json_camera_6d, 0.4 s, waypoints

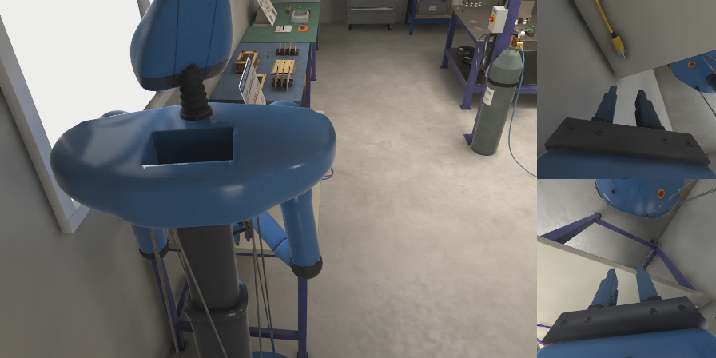R -100 228 1661, -4 72 70, -89 30 -36, 34. L -493 175 1792, -26 82 51, 72 52 -46, 34. Base. Camera 1269, -4 -81 -58
{"right": {"position": [-0.100, 0.228, 1.661], "rotation": [0.463, 0.630, -0.624, -0.885, 0.298, -0.356], "gripper": 0.034}, "left": {"position": [-0.493, 0.175, 1.792], "rotation": [0.643, -0.243, 0.726, 0.719, 0.518, -0.464], "gripper": 0.034}, "base": [0.000, 0.000, 0.000]}

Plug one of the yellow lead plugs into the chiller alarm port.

{"right": {"position": [-0.100, 0.228, 1.661], "rotation": [0.463, 0.629, -0.624, -0.885, 0.298, -0.356], "gripper": 0.034}, "left": {"position": [-0.495, 0.156, 1.853], "rotation": [0.183, -0.393, 0.901, 0.971, 0.216, -0.102], "gripper": 0.034}, "base": [0.000, 0.000, 0.000]}
